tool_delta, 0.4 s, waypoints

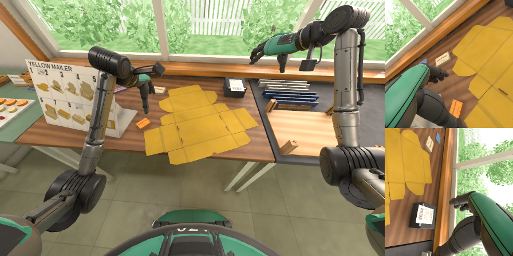R 291 243 501, 24 84 49, -85 -6 52, 96, tips 15 -12 123, 21 106 124, 4 106 125, -13 107 122, -28 104 102. L -170 332 399, 0 100 0, 1 0 -100, 96, tips 15 12 123, 21 -106 124, 4 -106 125, -13 -107 122, -28 -104 102. Base. Head 0 45. Camera 1301, 0 79 62, 100 0 0

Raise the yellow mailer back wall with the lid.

R553509548520548528500t500500500i500500500m500500500r500500500l500500500 L500500500 B500500500
